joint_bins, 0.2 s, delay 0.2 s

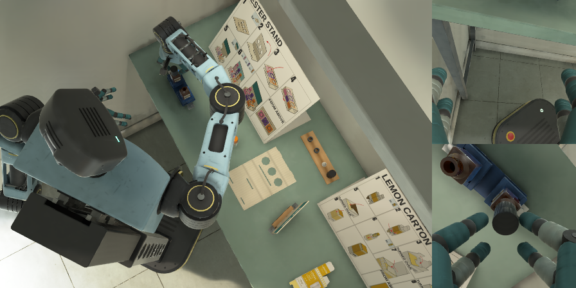R joints 78 -5 -97 59 81 -79 -32, 489 70 901, 1 -1 -100, -12 99 -1, 30, tips 18 -23 131, 19 23 131, -19 23 131, -19 -23 131. L joints -46 -1 19 123 -117 61 -155, 290 211 808, 54 -54 -64, -55 -81 21, 112, tips 19 66 131, 19 -66 131, -19 -66 131, -19 66 131. Torso joints 759. Base. Camera 5 -304 2177, 22 10 -97, 43 -90 0

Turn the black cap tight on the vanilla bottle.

128 128 128 133 127 129 47 69 128 128 128 128 128 128 128 128 128 128 128 128 128 128 128 128 128 128 128 255 128 128 128 128 128 128 128 128 128 128 128 128 128 128 128 128
